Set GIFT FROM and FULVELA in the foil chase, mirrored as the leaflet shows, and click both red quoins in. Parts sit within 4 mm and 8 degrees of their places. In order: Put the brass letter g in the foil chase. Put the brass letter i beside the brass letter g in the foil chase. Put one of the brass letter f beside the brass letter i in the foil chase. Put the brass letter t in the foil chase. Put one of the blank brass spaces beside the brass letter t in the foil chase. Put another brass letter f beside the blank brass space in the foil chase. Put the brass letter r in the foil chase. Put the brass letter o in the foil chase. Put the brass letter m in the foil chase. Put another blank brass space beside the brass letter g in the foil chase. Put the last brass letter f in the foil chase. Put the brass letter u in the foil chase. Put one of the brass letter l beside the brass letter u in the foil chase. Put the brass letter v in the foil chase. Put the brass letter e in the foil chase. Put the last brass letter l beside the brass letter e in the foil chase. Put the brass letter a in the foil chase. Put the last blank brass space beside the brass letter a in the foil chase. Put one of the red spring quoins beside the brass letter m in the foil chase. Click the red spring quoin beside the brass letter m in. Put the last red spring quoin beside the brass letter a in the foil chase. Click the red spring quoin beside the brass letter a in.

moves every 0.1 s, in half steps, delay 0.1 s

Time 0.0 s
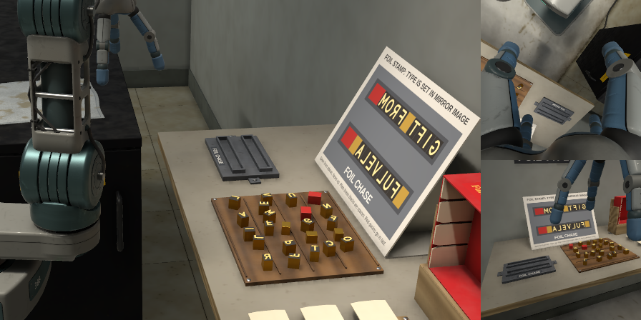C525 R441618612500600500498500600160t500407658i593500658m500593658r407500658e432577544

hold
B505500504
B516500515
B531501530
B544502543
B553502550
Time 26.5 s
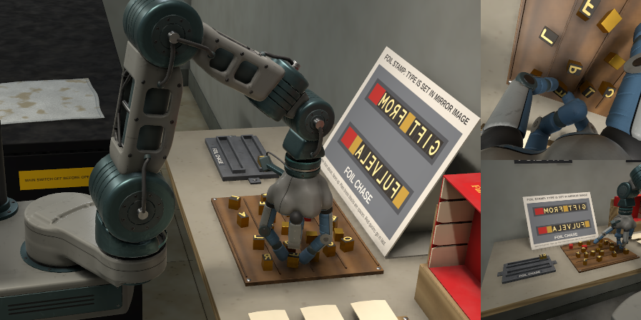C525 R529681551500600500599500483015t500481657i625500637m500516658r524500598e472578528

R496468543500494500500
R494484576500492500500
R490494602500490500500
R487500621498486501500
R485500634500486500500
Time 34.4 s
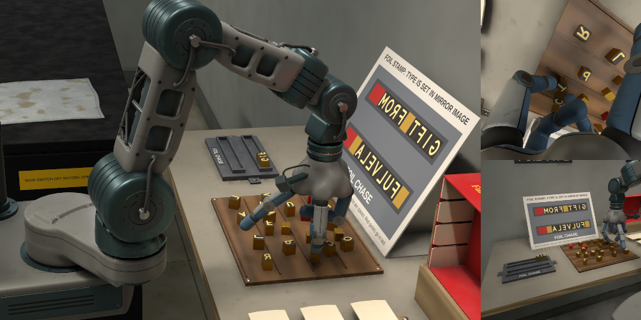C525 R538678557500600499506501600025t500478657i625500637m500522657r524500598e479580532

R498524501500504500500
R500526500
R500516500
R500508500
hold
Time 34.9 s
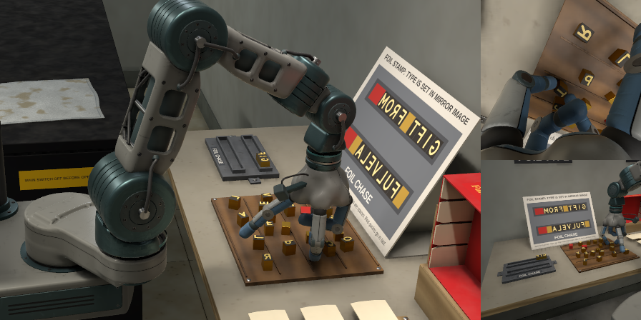C525 R538682557500600499508501600025t500478657i625500637m500522657r524500598e481580533

hold
hold
Rt500504501m500494500
hold
hold
Rm500497500
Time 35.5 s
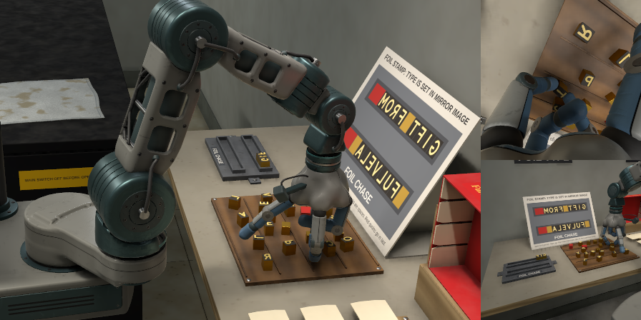C525 R538683557500600499508501600018t500481658i625500637m500518658r524500598e481580533

Rt500502499m500496500
Rt500503498m500494499
Rt500504497m500493498
Rt500505497m500492497
R500500500m500492495
Rt500506498m500491495
hold
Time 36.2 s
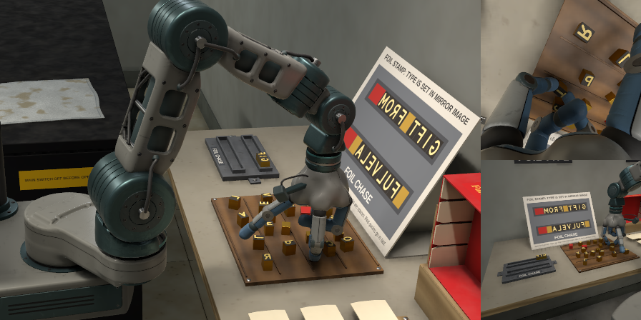C525 R538683557500600500508500600015t500482657i625500637m500516659r524500598e481580533

hold
R500476500
R499454503
R495454521502506499500
R491468542500516500500
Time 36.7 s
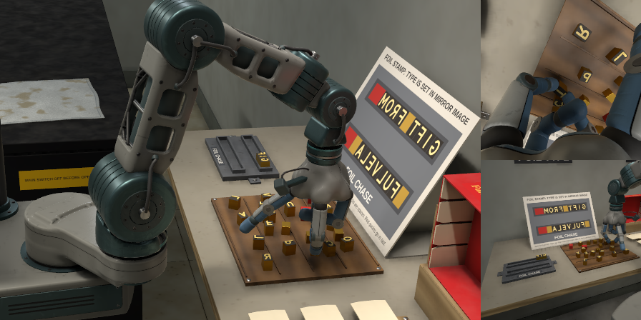C525 R538678557500600500508500600015t500482657i625500637m500516658r524500598e479580532

R486484574500526500500
R480494600500534500500
R474500619501542502500
R473500629501546502500
R473500634500548500500
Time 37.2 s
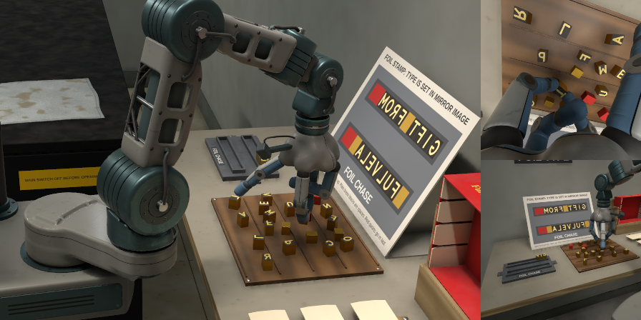C525 R533674578500600500533500594015t500482657i625500637m500516658r524500598e480579540

R471500634500548500500e523512572
R471500634502548499500
R470500633502548499500
R471500634503548501500
R472500636501550502500
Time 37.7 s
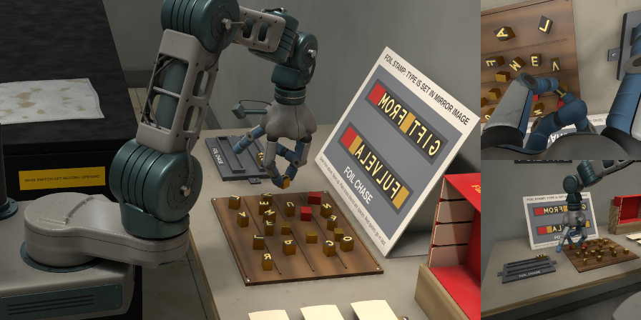C525 R526674614500600499570500571015t500482657i625500637m500516658r524500598e485582561

R473500634502550499500
R472502632502548499500
R473502617502542499500
R479504598502536499500
R486506569502526499500
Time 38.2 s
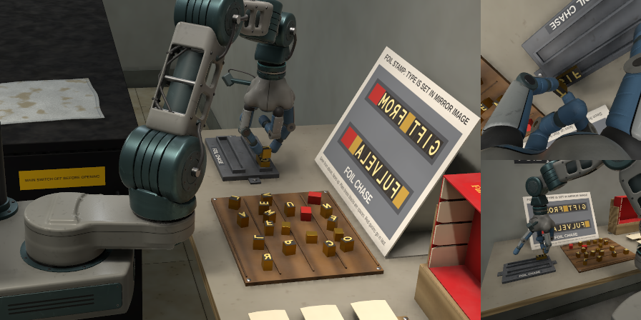C525 R518674649500600499594501535015t500482657i625500637m500516658r524500598e488588587

R492508543502516499500
R496516518
R500522504
R500518500
hold
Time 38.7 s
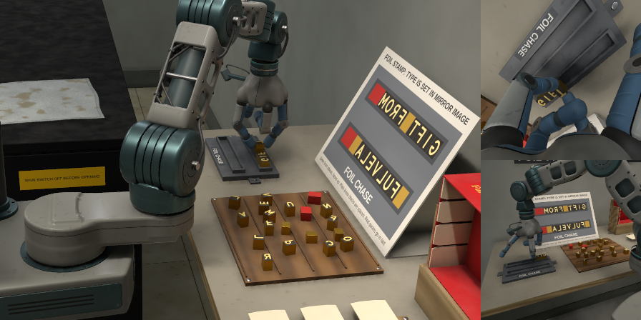C525 R516678660500600500598500522015t500482657i625500637m500516658r524500598e488592597

hold
hold
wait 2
R502502499
R502506499
R500508500
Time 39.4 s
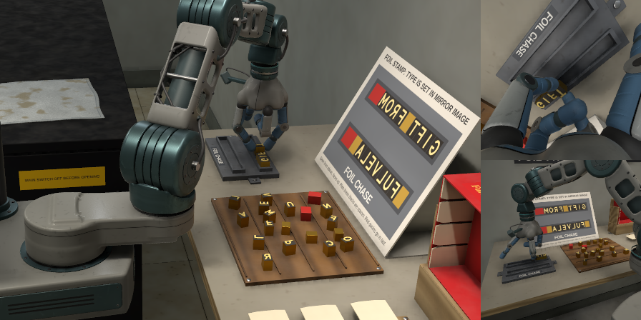C525 R516679659500600500598500522015t500482657i625500637m500516658r524500598e488592597

R500510500
R499510498
R500510496500502500500
R500506496
R503502496
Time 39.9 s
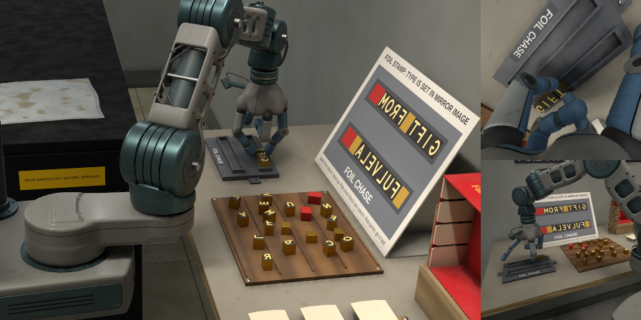C525 R516682659500600500598500521015t500482657i625500637m500516658r524500598e488592597

hold
R501500497
hold
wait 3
Rt500496500m500504500
Rt500494500m500505500
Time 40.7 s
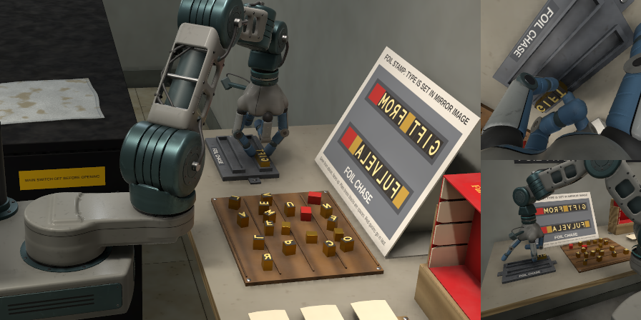C525 R517682659500600500598500521015t500482657i625500637m500516658r524500598e488592597

Rt500493500m500507500
Rt500498500m500503500
Rt500502500m500500499
Rt500504500m500498500
hold
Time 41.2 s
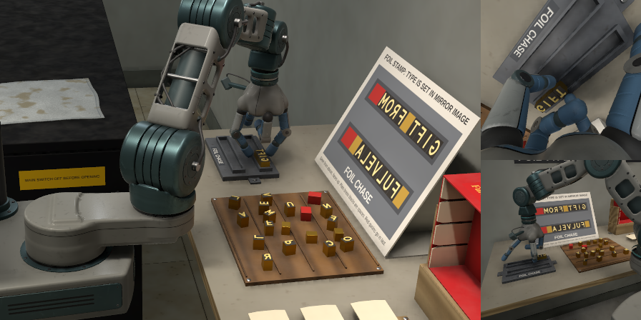C525 R517682658500600500598500521026t500476657i625500637m500522658r524500598e488592597

Rt500502500
hold
hold
R500480500
R501462497
R508462482
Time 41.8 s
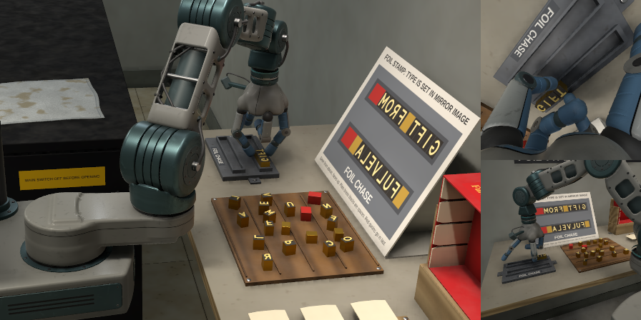C525 R517681658500600500598500521021t500480657i625500637m500520658r524500598e488592596

R517476461500502500500
R530490431500504500500e508488443
R538496406500506500500
R548498387498508501500
R552500378498508501500
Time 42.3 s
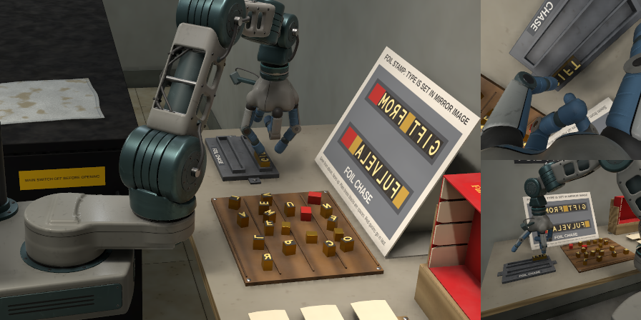C525 R522675645501600500598499518021t500480657i625500637m500520658r524500598e489588584

R552502374500510500500
R553500373500510500500
R553498373498508501500
R554500374498508501500
R553500373500510500500
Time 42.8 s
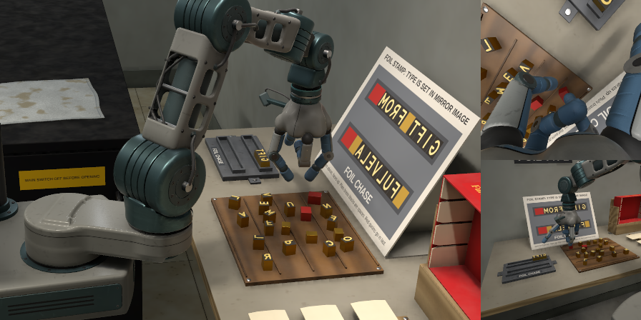C525 R536675612500600500599500511021t500480657i625500637m500520658r524500598e490583563

R551500376500508500500
R546506388498508501500e509504445
R540512407498506501500
R528514434499504498500
R516512459499504498500
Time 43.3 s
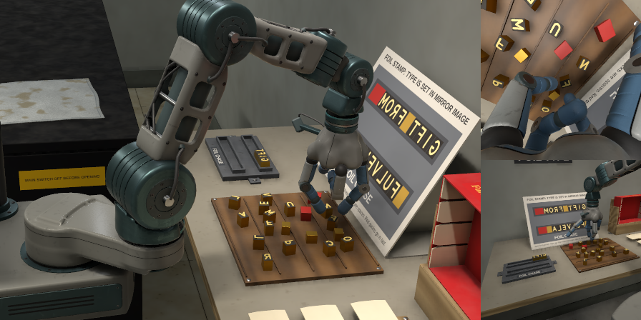C525 R549676581499600500600501503021t500480657i625500637m500520658r524500598e492583548

R507508480
hold
hold
hold
R499516503500498500500
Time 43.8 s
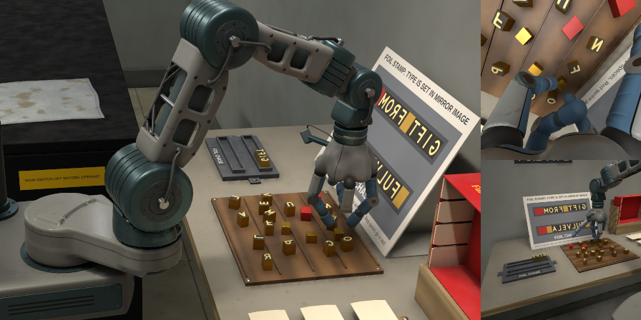C525 R551678575500600500600500502021t500480657i625500637m500520658r524500598e492583545

R501532502
R500530500
R500518500
hold
R500502500
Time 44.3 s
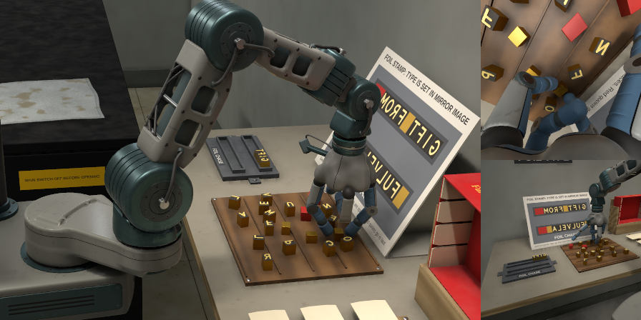C525 R551683576500600500600500503021t500480657i625500637m500520658r524500598e494585546

hold
hold
Rt500504500m500494500
hold
hold
Rt500502500
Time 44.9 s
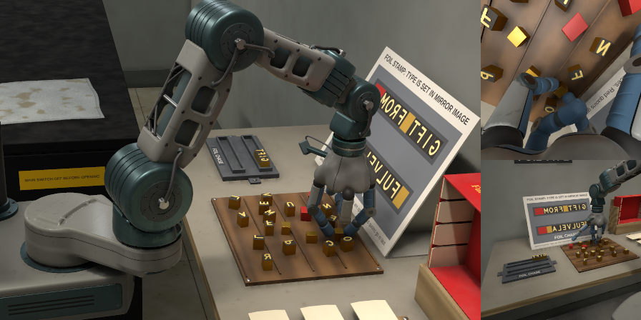C525 R551684576500600500600500503015t500483658i625500637m500517658r524500598e494585546

Rt500503500m500495499
Rt500504499m500494498
Rt500504499m500492497
Rt500505498m500491495
Rt500505497m500490494
Rt500505496
hold
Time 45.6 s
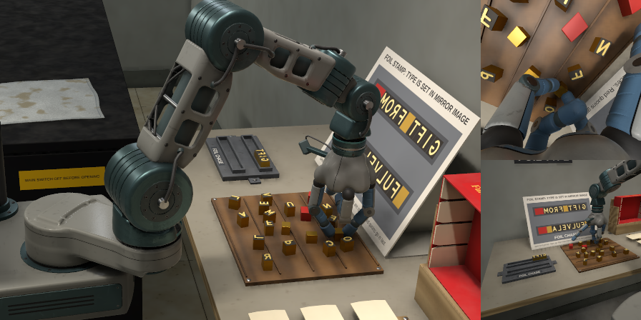C525 R551684576500600500600500503011t500484658i625500637m500514658r524500598e494585546

hold
R500476500
R499454503500498500500
R492454518500490500500
R484468538500480500500
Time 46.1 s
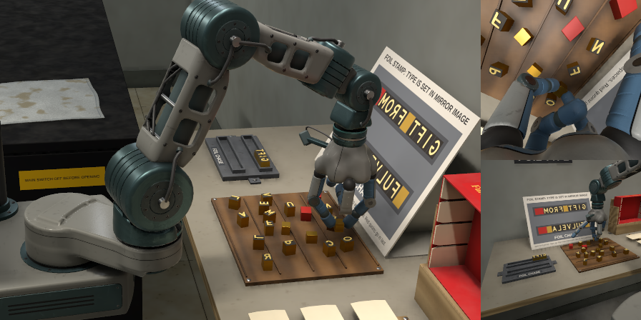C525 R551678576500600500600500504011t500483657i625500637m500514657r524500598e493584546

R473484567500464500500
R463494591498450501500
R457500608498440501500
R454500619500436500500
R451500623500434500500
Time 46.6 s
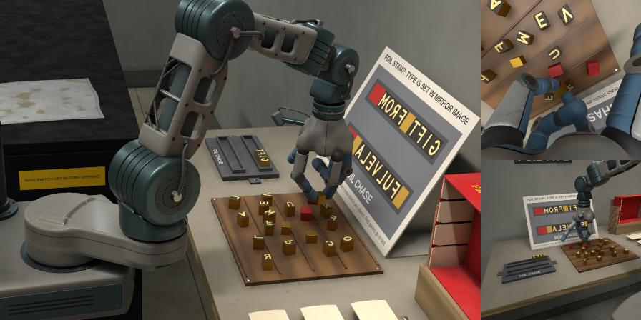C525 R542675598500600500590500544011t500483657i625500637m500514657r524500598e490583554

R449500624500434500500
R449500624501434502500
R450500621501432502500
R453500622502432499500e500524575
R451500623502434499500
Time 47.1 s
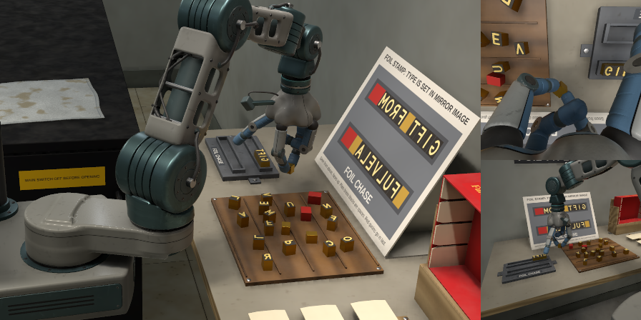C525 R529675631500600499547501588011t500483657i625500637m500514657r524500598e490586573

R450500621502434499500
R452500620500434500500
R457502608500442500500
R463506591502452499500
R476506564502466499500
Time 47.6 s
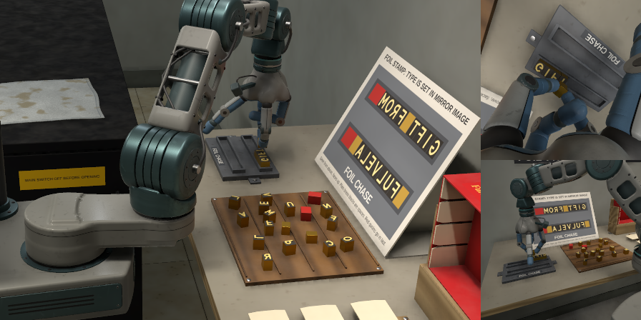C525 R517675661500600499491501600011t500484657i625500637m500514657r524500598e489593595

R485508540502478499500
R493516517
R497522504502496499500
R500518500
hold
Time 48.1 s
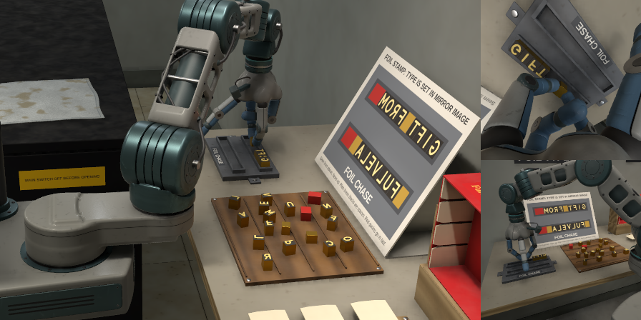C525 R514679669500600500477500597011t500484657i625500637m500514657r524500598e488597604

hold
hold
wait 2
R500502500
R500504500
R500508500
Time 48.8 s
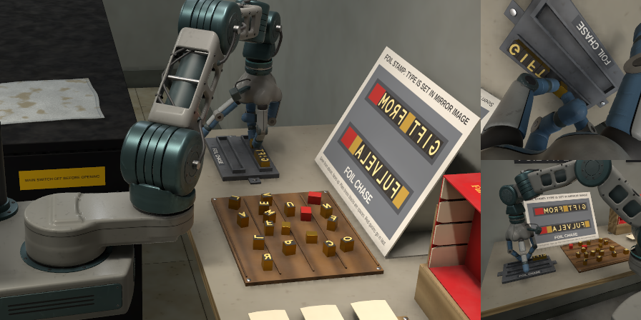C525 R514680669500600500477500597011t500484657i625500637m500514657r524500598e488597604

R500510500
R500510500
R500508500
R499506498
hold
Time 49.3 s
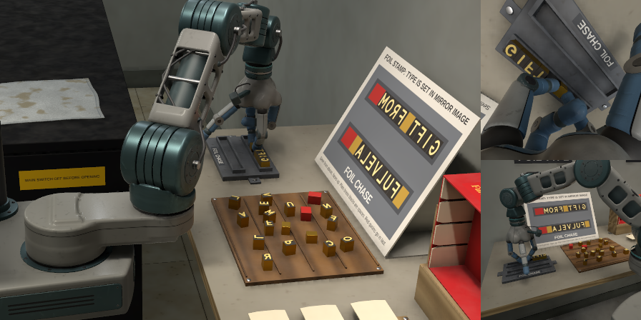C525 R514682669500600500477500597011t500484657i625500637m500514657r524500598e488598604

R500500500
hold
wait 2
Rt500496500m500507500
Rt500494500m500508500
Rt500493500m500508500
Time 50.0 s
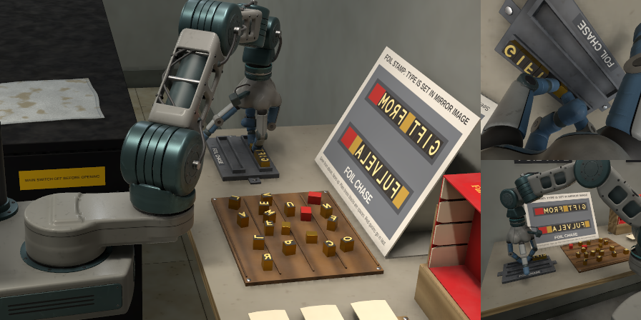C525 R514683669500600500477500597013t500483657i625500637m500515657r524500598e488598604

Rt500498500
Rt500502501m500499500
Rt500505501
Rt500504501
Rt500501500
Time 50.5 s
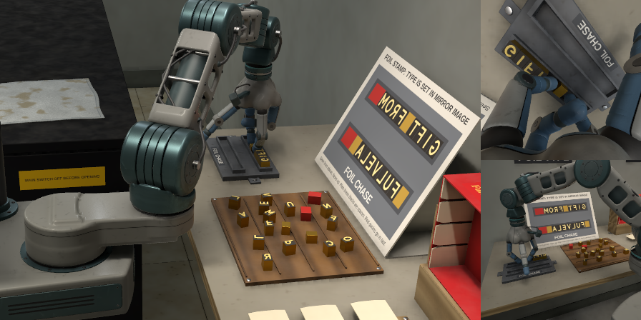C525 R514683669500600500477500597021t500480657i625500637m500521657r524500598e488598604

Rt500499500
Rt500498500
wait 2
R500478500
R501458497500502500500
R507458480500506500500
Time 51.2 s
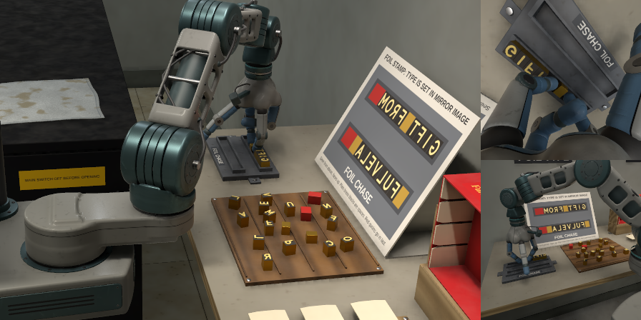C525 R514681669500600500477500597020t500480658i625500637m500520657r524500598e488598604

R516474459498508501500
R530488431498514501500
R540496407500520500500e513480424
R549500386500524500500
R554500374501526502500
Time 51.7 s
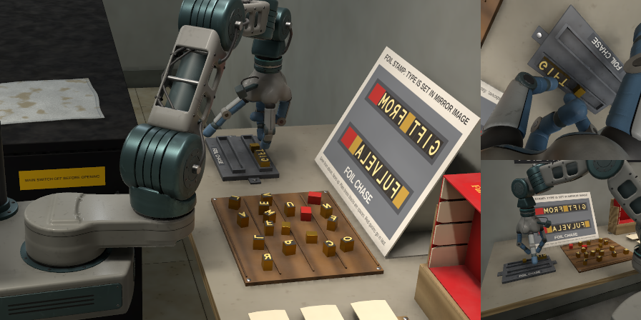C525 R519675656501600500487500599020t500480658i625500637m500520657r524500598e489592592

R553500373501528502500
R554500370498528501500
R555498372498528501500
R555500372498528501500
R555500372500528500500
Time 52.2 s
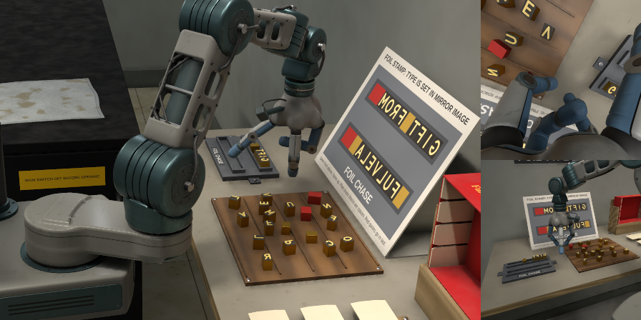C525 R534675622500600500512500599020t500480658i625500637m500520657r524500598e491586568

R553500375500528500500
R549504389498524501500
R542512406497520499500
R529516432497516499500
R515512457500510500500
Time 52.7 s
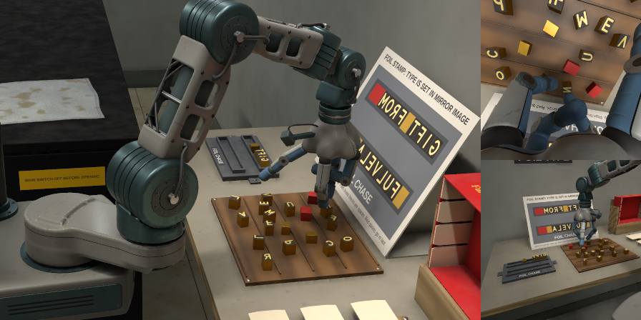C525 R547676591500600500535500594020t500480658i625500637m500520657r524500598e492584552

R508506482500504500500
hold
hold
hold
R500514500
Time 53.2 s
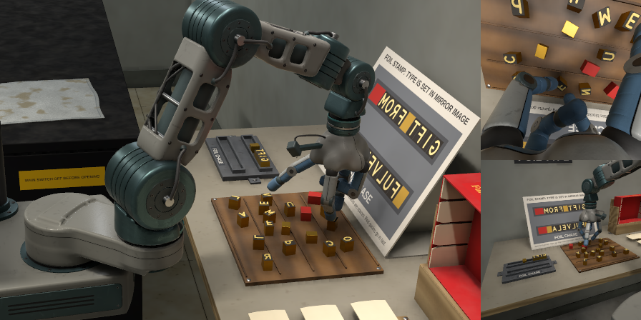C525 R549678585500600500539500592020t500480658i625500637m500520657r524500598e493584550

R500526500500498500500
R500524500
R500516500
hold
R500504500
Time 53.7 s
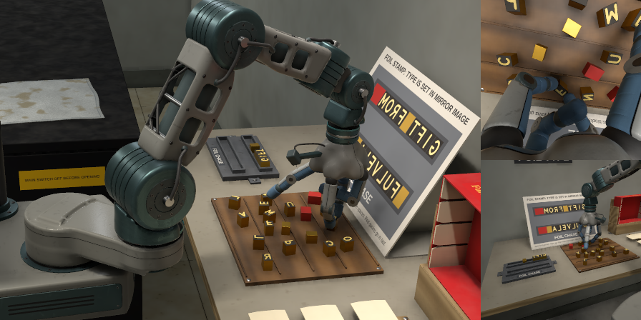C525 R549682585500600500538500592020t500480658i625500637m500520657r524500598e495585551

Re499504494
R500500500
hold
Rt500502500m500496501
hold
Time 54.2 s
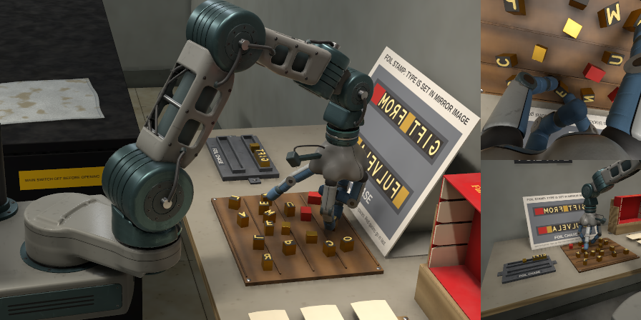C525 R549683585500600500538500592020t500480658i625500637m500520657r524500598e495586550

Rm500497500
Rt500502499m500496499
Rt500503499m500495498
Rt500504498m500494497
Rt500505498m500493497
Rt500506497m500492496
Rt500506497
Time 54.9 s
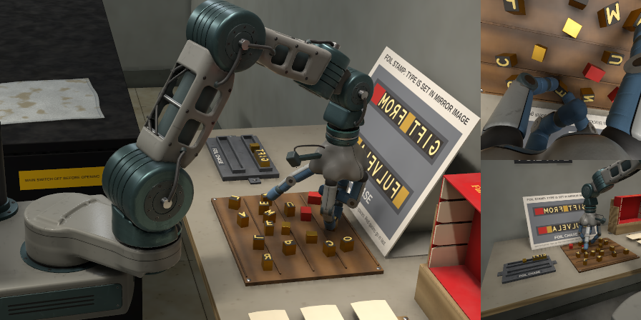C525 R549683585500600500538500592016t500481658i625500637m500517658r524500598e495586550

hold
hold
R500476500
R499454503
R493454516500504500500
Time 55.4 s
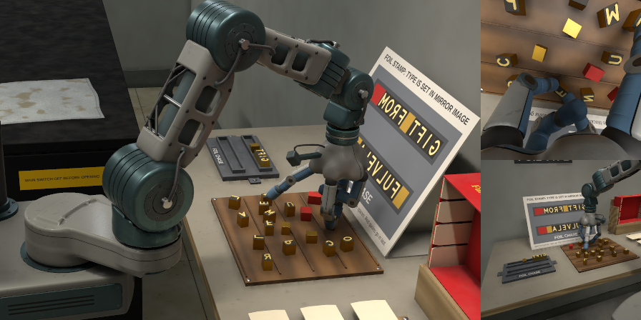C525 R549681585500600500538500592015t500482657i625500637m500517658r524500598e494586550

R485468535500512500500
R474484565500520500500
R465494585500526500500
R457500604500532500500
R454500612500534500500
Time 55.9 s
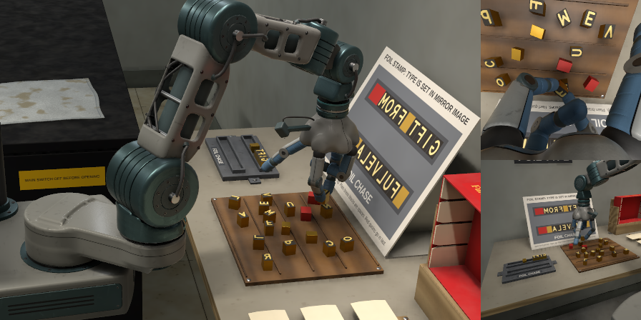C525 R544674598500600500550500586015t500482657i625500637m500517658r524500598e491584555

R452500616500536500500
R452500616500536500500
R452500616500536500500
R452500616501536502500e499520573
R452500616503536501500e497522574
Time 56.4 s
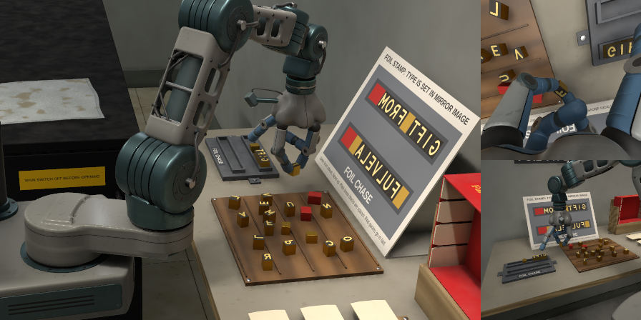C525 R532674628500600499576500565015t500482657i625500637m500517658r524500598e491586574

R452500616502536499500e493522579
R452500616500536500500
R453500615500536500500
R460502602502532499500
R465506585502528499500
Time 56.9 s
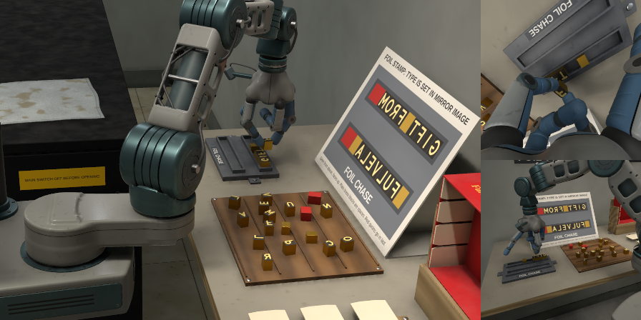C525 R519674659499600499593501537015t500482657i625500637m500517658r524500598e489592596

R475506559502520499500
R483508536502512499500
R493516517
R498522505
R502518499
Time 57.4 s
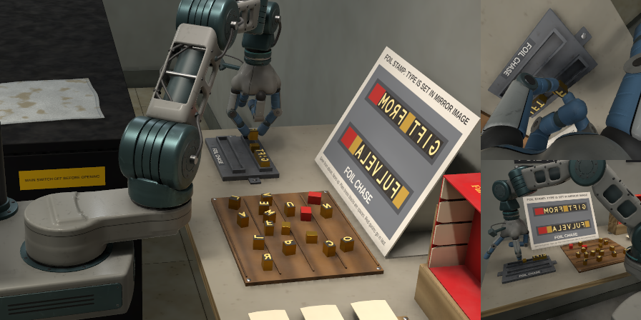C525 R513676674500600500598500521015t500482657i625500637m500517658r524500598e487597608

hold
hold
hold
R500500500
R500502500
R500506500
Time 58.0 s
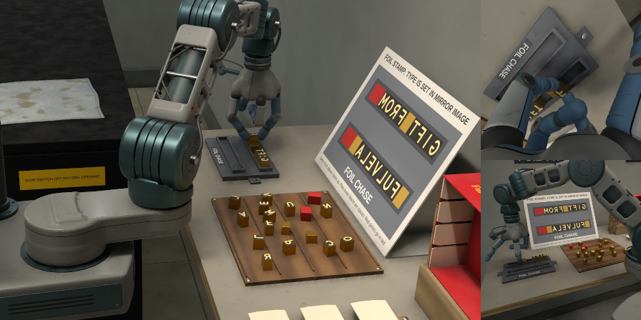C525 R513679674500600500598500522015t500482657i625500637m500517658r524500598e487597608

R500510500500502500500
R499510498
R501510497
R502508495
R501504490
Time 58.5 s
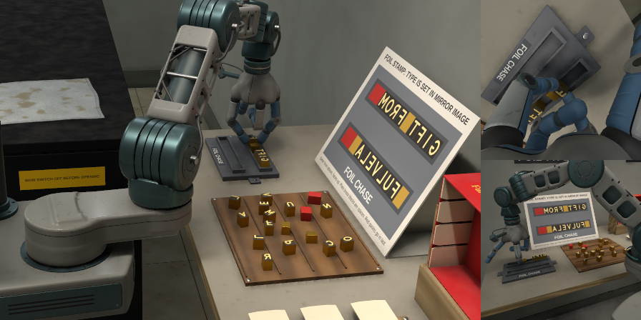C525 R513681674500600500598500521015t500482657i625500637m500517658r524500598e487598609

R502500487
R502498487
R503500489
R503500489
R502500487
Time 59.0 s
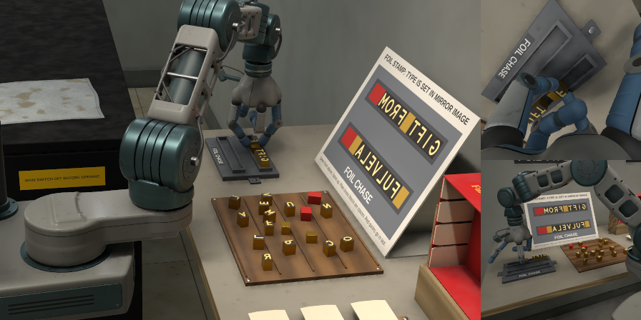C525 R514682671500600500598500521015t500482657i625500637m500517658r524500598e487597606

R502500487
R502500487
R503500489
R503498489
R503500489
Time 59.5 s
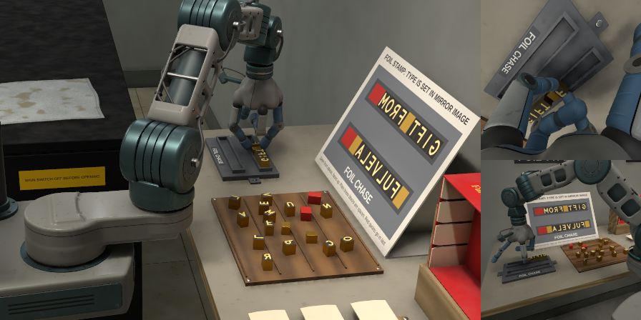C525 R514682668500600500598500521015t500482657i625500637m500517658r524500598e488596604

R502500492
R500500496
hold
hold
Rt500495500m500505500
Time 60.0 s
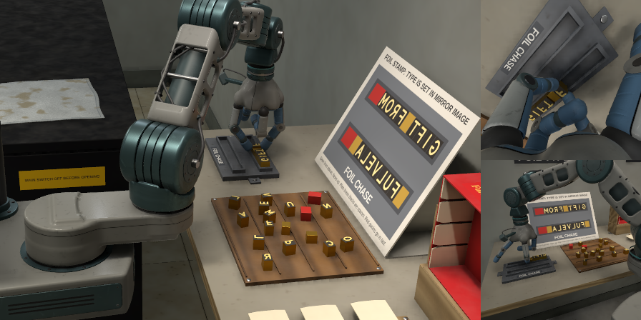C525 R515682666500600500598500521015t500482657i625500637m500517658r524500598e488595603

Rt500491500m500509500
Rt500489499m500508499
Rt500496500m500505500
Rt500502501m500499500
Rt500505501
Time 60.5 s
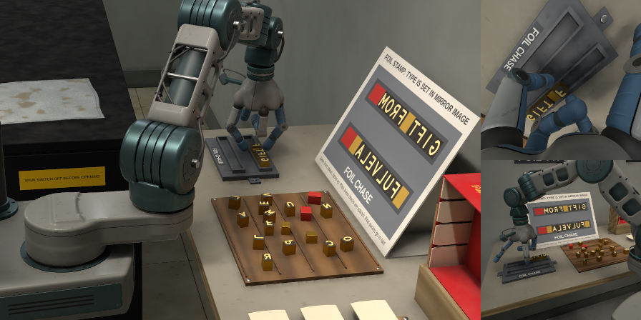C525 R515682666500600500598500521032t500473657i625500637m500525657r524500598e488595603

hold
Rt500502500
hold
hold
R500480500
R501462497500498500500
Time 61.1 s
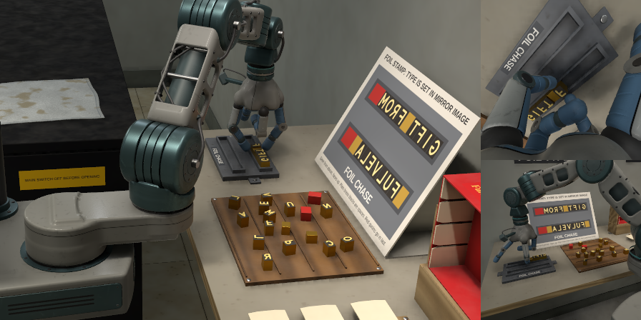C525 R515682666500600500598500521026t500478658i625500637m500523658r524500598e488595603

R500462479500492500500
R501478456500484500500
R503488426500474500500
R502496401498464501500
R503498380498456501500
